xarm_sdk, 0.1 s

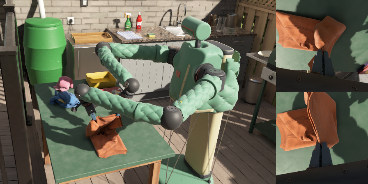R 668 120 969, 33 -15 -93, 0 -99 15, 2. L 818 120 969, -35 -14 -93, 0 -99 15, 3. Base. Camera 1231 1522 1856, -40 -81 -44, -91 41 7
right.set_servo_cartesian([668.0, 120.3, 968.7, 170.6, -19.2, 2.9])
right.set_gripper_position(19)
left.set_servo_cartesian([818.5, 119.8, 969.4, 170.6, 20.0, -3.3])
left.set_gripper_position(20)
base.move(0.0, 0.0, 0.0)

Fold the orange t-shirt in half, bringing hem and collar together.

right.set_servo_cartesian([668.2, 152.9, 955.4, 167.3, -19.2, 4.2])
right.set_gripper_position(1)
left.set_servo_cartesian([819.1, 152.0, 955.9, 167.4, 19.7, -4.4])
left.set_gripper_position(9)
base.move(0.0, 0.1, 0.0)
